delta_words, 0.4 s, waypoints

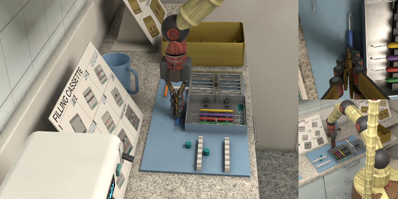R 53 850 1324, 0 100 0, 99 0 -17, 0. Camera 884, -2 52 85, 100 4 0

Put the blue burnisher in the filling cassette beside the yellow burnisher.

R left 4 down 2 away 1
